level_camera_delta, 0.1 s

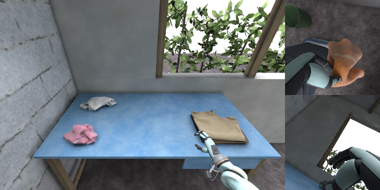R 271 558 452, -38 52 77, 0 -83 56, 40, tips 12 13 104, 18 66 105, 4 66 105. L -252 785 176, 52 55 66, 11 -81 58, 0, tips 17 -35 104, 18 -49 106, 7 -46 105. Base. Head 0 32. Camera 1534, 0 54 84, 100 0 0

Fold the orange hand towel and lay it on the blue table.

R500500500500500500499t500500500i500500500m500500500 L524486520508513495499t502463476i498530483m496513493 B500500500 E501500
